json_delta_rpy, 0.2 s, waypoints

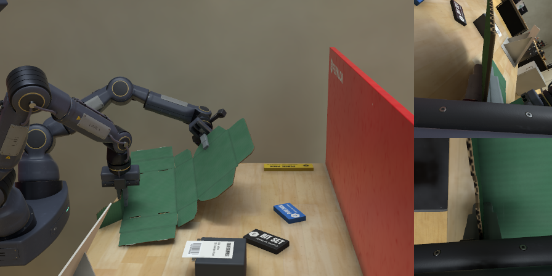R 394 -61 32, -3 21 -98, 100 7 -1, 2. L 658 103 147, 9 -97 -21, -65 -22 72, 2. Base. Camera 665 -1451 649, 0 96 -29, 100 -1 -4

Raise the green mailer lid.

{"right": {"position": {"x": 10.0, "y": 2.2, "z": -4.0}, "rotation": {"roll": -2.0, "pitch": -0.3, "yaw": -1.0}, "grip": 0.00}, "left": {"position": {"x": -11.4, "y": 0.3, "z": 1.8}, "rotation": {"roll": -1.6, "pitch": -8.5, "yaw": -2.7}, "grip": 0.00}, "base": {"forward": 0.0, "left": -0.1, "turn_left": 0.0}}
